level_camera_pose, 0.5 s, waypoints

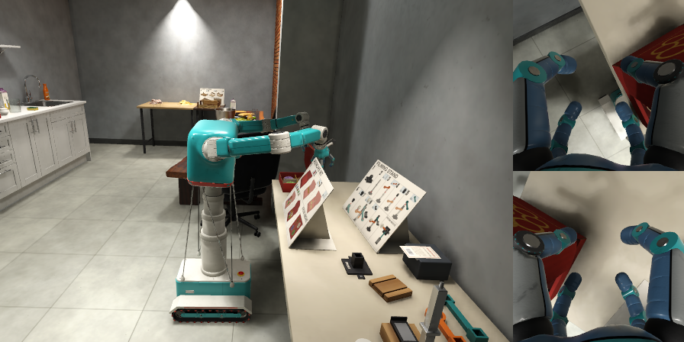R 379 514 1630, 26 91 33, -20 39 -90, 59, tips 0 -37 123, 37 0 123, 0 36 123, -37 0 123. L 363 515 1945, 29 91 -30, 29 -38 -88, 60, tips 0 37 123, 37 0 123, 0 -36 123, -37 0 123. Base. Camera 700, 1 32 95, 100 -3 0
R595629657526591533480539410059t500500500i500500500m500500500r500500500 L591629736529591470529462412060t500500500i500500500m500500500r500500500 B500500500

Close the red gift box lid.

R592629663526591533481539410060 L589629730529591470529462412060i501500500
